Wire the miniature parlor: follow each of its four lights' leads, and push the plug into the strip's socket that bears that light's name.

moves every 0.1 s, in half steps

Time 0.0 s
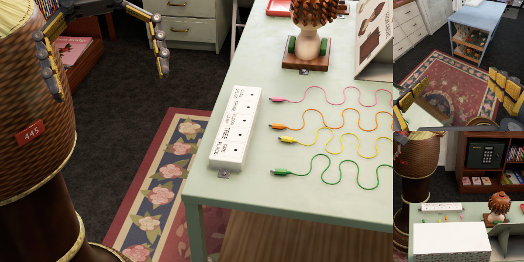C540 R468591388521565427404499472132e403460448

R500504496
R502504498
R502512504506504498500
R503528514512508497500
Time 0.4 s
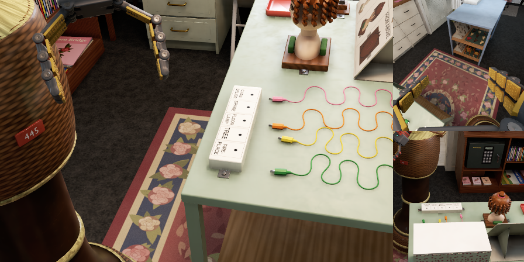C540 R468593389520567428403501474132e403460448

R505542524518512493500
R506556538527518489500
R507566552535524488500
R509574567539528486500
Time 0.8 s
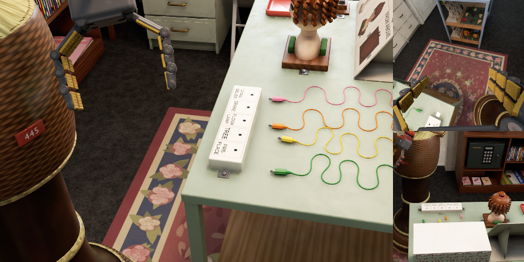C540 R469605399515579440401513491132e409462447

R516580579543534482500
R523582591549540481500
R531580602551544477500
R540574608553550475500e517514513
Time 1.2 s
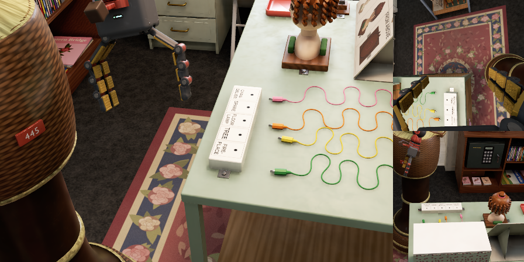C540 R475622421514593466408525529132e420466447

R550568609553554475500
R563560605553556473500
R569550598551558473500
R576540586547560472500
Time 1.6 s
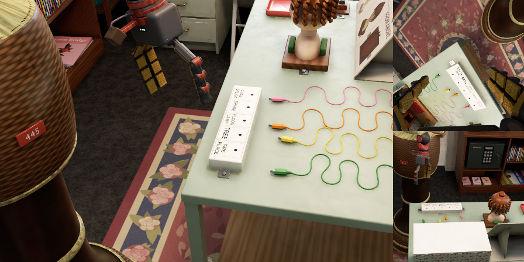C540 R488635444524597492437522574132e432473448

R580532570543562472500
R577528556541560472500e509530518
R574524544537556474500e519526519
R569522528533552476500e519524519
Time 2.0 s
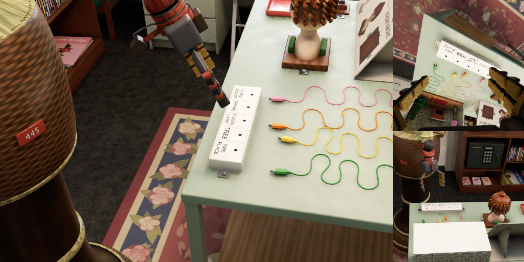C540 R504641456542591503480506598132e441481451

R561518515527548477500e511522521
R552512505523542479500
R542510498519536483500
R532508494513528485500
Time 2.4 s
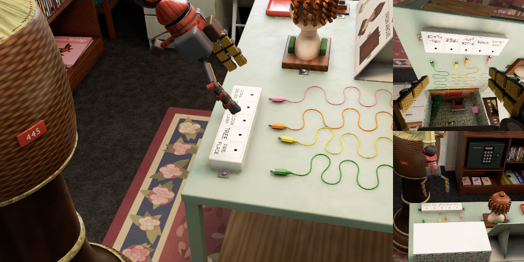C540 R515643458554584502511491599132e445488453

R522508493509520488500
R514506493506512492500
R508502494502506496500
hold
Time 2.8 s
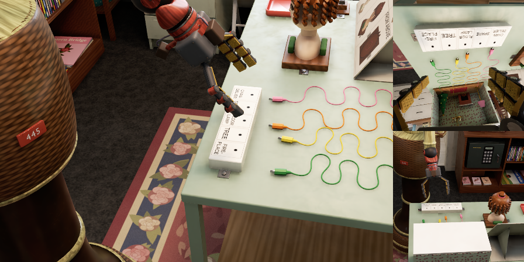C540 R517644457558581499519487597132e447490453

hold
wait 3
R502504496
R502506494
hold
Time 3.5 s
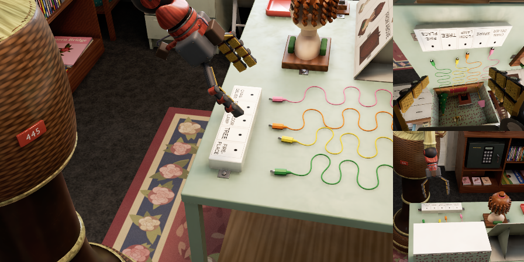C540 R517644457558581499519487597132e447490453

hold
R502502496
hold
R502504498502500500460
R509506511504496504460
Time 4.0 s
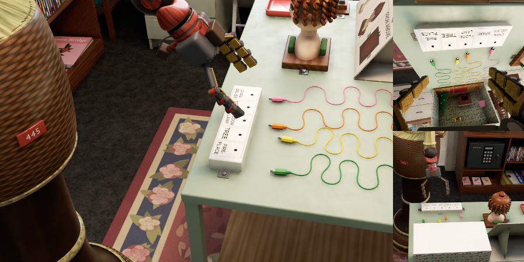C540 R517644457558582500518487597132e447491453

R519508525504494508460
R530512542503492514500
R535516552503492518500
R539518556501492520460
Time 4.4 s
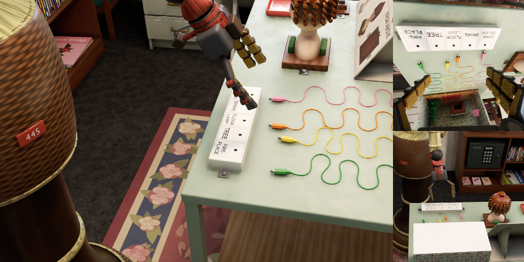C540 R524647467548587504515487598121e451492457

R539520554501492522460
R540520546501494522460
R540518548501494524460
R535520552501496524460
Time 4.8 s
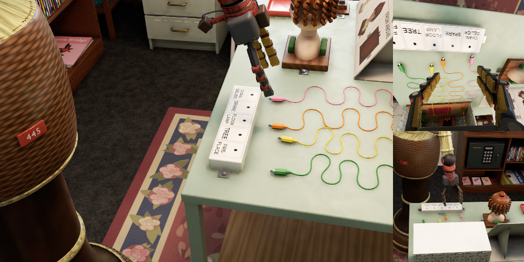C540 R531650479534594505512491599089e459496464

R534524544501498524460
R532526536501498526460
R531524530499500526460
R527526525499502524464
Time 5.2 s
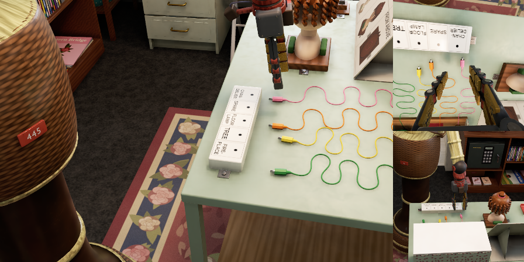C540 R538655488515599504513494599052e469505470

R523526521499502524500
R519524513499502522500
R516522507499504520500
R510520501499504518500
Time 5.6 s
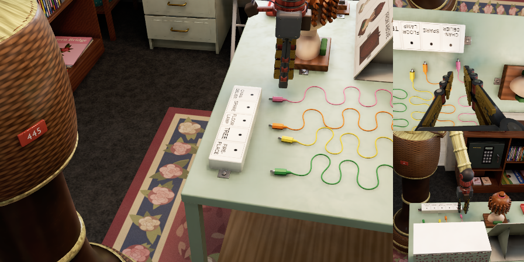C540 R543661492496600502516499599026e477516473

R508516498499502514500
R506510498500502506500
hold
hold
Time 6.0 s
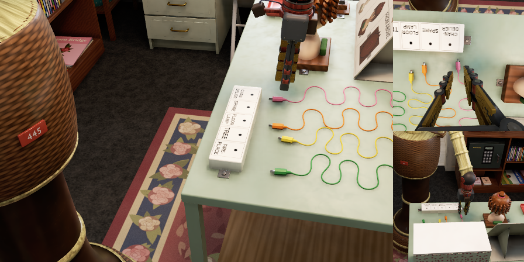C540 R543662492491600501517500598026e480520473

hold
R500514496
R500526496
R498538498500498500500
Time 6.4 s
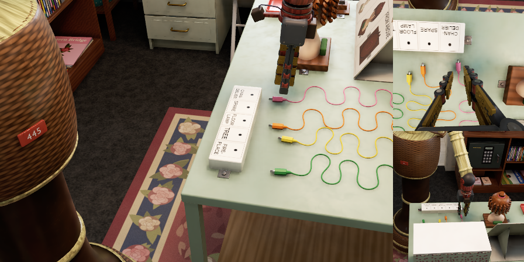C540 R543666492492600501517500599026e480522473

R500540498
R500538498
R500530498
R500522498
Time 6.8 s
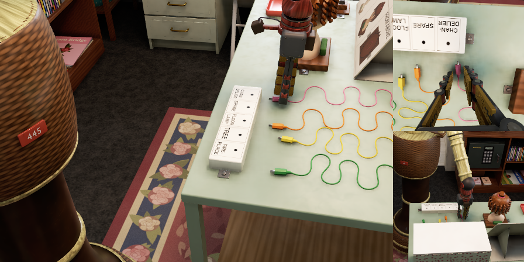C540 R543673492492600501516500599026e482528473

R500516498
R502510498
R502506498
R500508496
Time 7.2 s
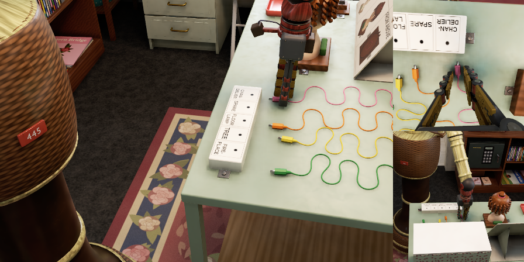C540 R543674492492600501516500599025e482529474

hold
hold
R500506496500500502474
hold
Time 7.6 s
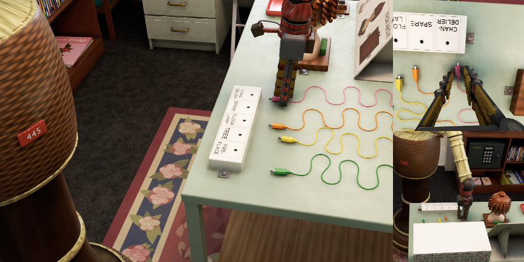C540 R543674492492600502516500599026e482530473

hold
hold
hold
hold
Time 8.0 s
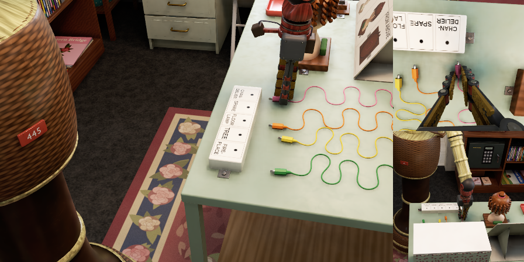C540 R543674492492600502516500599013e482530473

hold
hold
hold
hold
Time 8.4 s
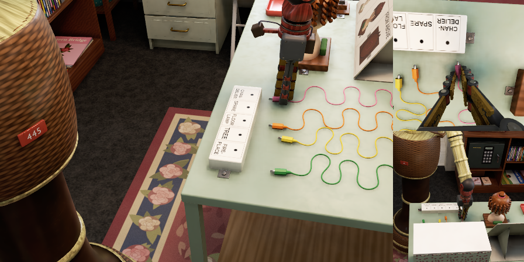C540 R543674492492600502516500599012e482530473

R500496498500498498500
R498482498500496494500
R498466498503494488500
R498458496503492480500
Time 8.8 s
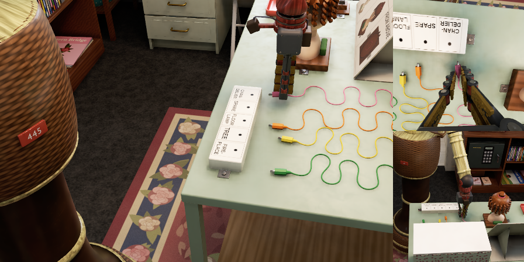C540 R543669492499600502513498599012e480524473

R494460494503490476500
R492460492503488474500
R491462489503490474500
R489464487503492472500
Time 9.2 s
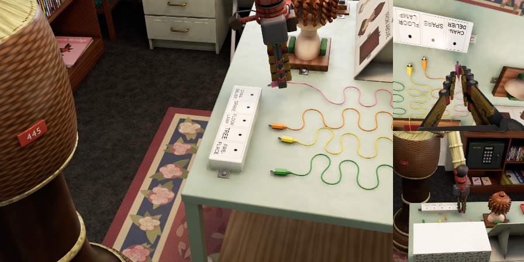C540 R541660491519598505504494600012e472510471

R487468483503494472500
R485470473503498472500
R484472463506504470500
R479474471508504468500
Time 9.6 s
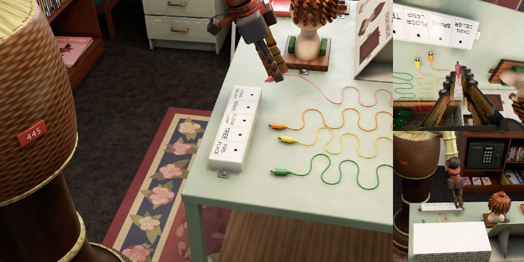C540 R536653487541591507503490599012e463500469

R477476473510500468500
R480476457508500466500
R476482463504498464500
R476488463500498464500
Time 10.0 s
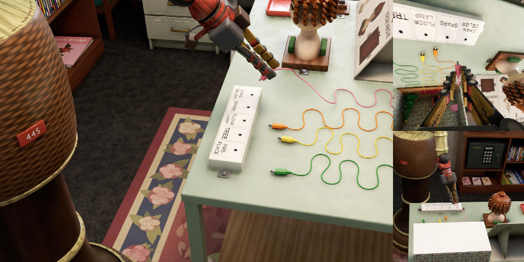C540 R531647481563577512498486599012e454498464

R476492467498500466500
R476494469496500464500
R476498467496500464500e499530512
R476502465496502464500e509538512
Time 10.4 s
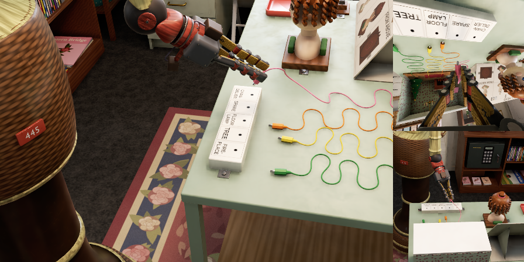C540 R524645475580558511494488599012e452503462

R478504467496502464500
R474508469494502464500
R475508471494502464500
R475514471494502464500
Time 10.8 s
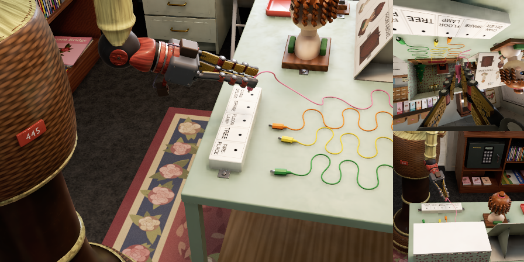C540 R519646470593535509493494600012e454516461

R479514475494502468500e517580521
R483514479493502474500
R493512484495502482500
R497508490e507524524
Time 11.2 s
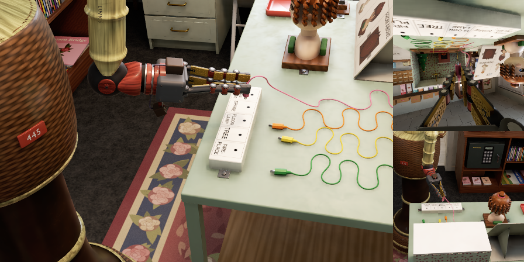C540 R515648467598519508493498600012e457531460

hold
hold
hold
hold
hold
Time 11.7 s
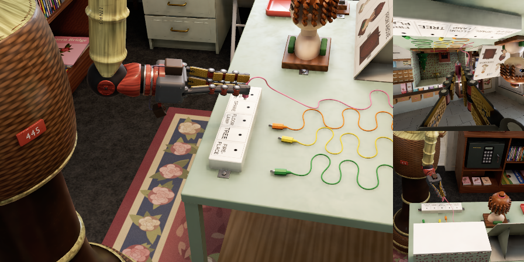C540 R515648467598519507493498600012e459532460

R500516496500500496500
R500532496500500492500
R498546496501500490500
R496548496503500488500
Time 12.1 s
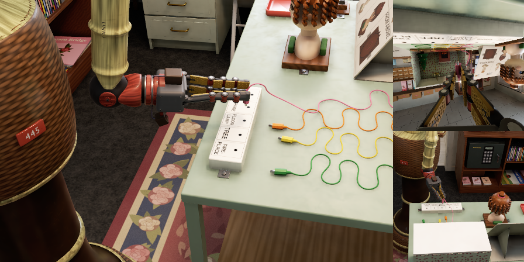C540 R515653467599514507493499600012e460541460

R494544496503500490500
R494536496500500492500
R498526496
R500520498
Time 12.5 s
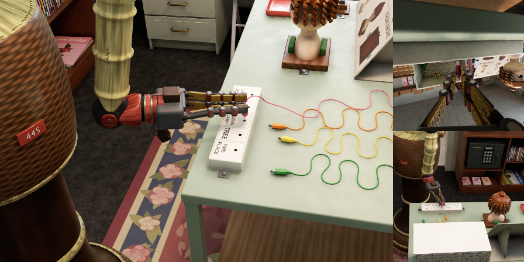C540 R514661466599508507493499600012e459554460

R502514498
R500512496
R500510496
R500510496
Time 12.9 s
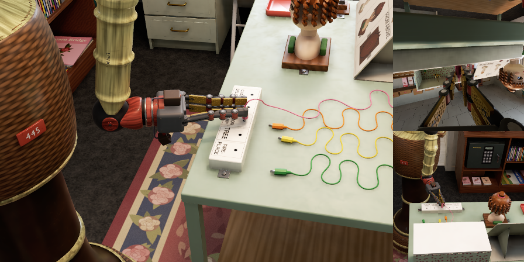C540 R514663466599508507493499600012e460556460

R500514496
R502516496
hold
hold
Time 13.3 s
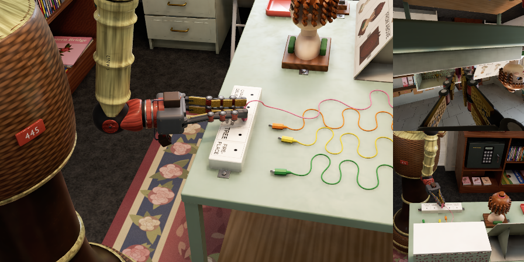C540 R514664467599507507493498600012e460557460

hold
R500514496
R500520496
R500522496
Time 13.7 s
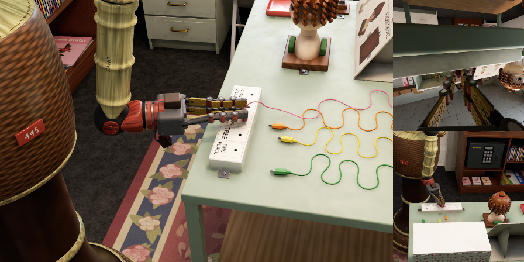C540 R514665467600506507493498600012e460558460

R500520494
R500518494
hold
R500512496
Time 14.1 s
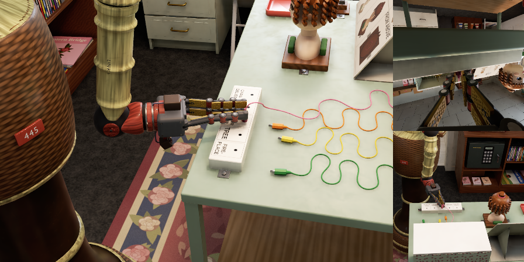C540 R514665467600506508492498600012e460559460

R500506496
R498504496
R498502496
R498500496
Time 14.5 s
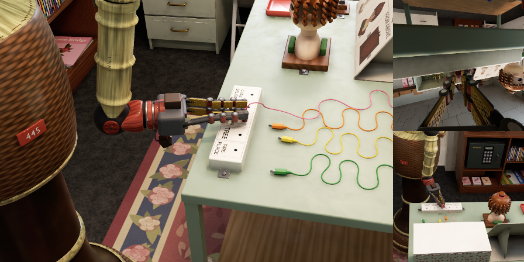C540 R514665467599508507493498600012e460558460

hold
hold
R498502496500500500514
hold
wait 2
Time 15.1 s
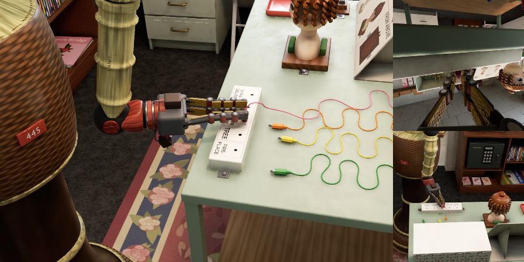C540 R514665467599508507493498600013e460557460

hold
R502502496
hold
hold
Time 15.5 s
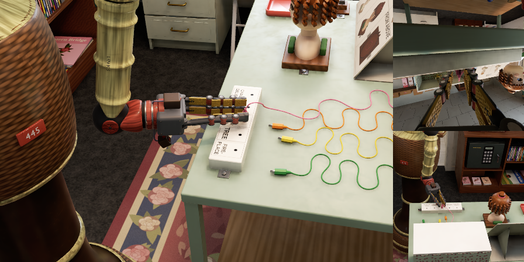C540 R514665466599508507493499600026e460557460

hold
hold
R500488496502502508500
R502470496503502518500
R506458494503502524500
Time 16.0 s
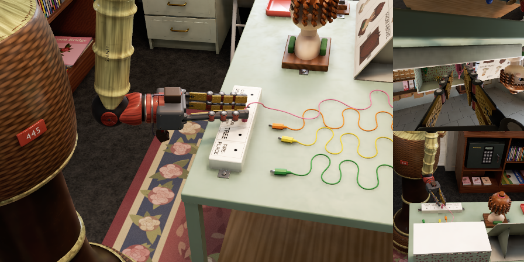C540 R514661466599514507494497600026e460549461

R506456492504502530500
R511456491504502532500
R514460491504502534500
R516468491504504534500
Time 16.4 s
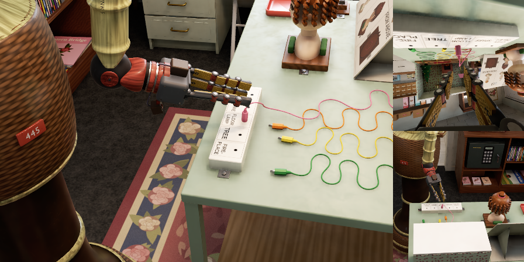C540 R516652465593537506496494600026e459523459

R519472489504504534500
R523478489506504534500
R525482487506506534500
R525488487504506534500
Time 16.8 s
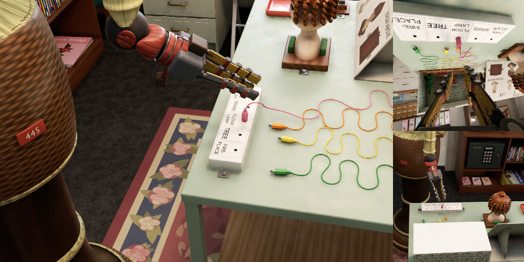C540 R520646463581559505502490599026e456503457

R525492487504506534500
R527498487504506534500
R529502487504506534500
R529506487504508534500
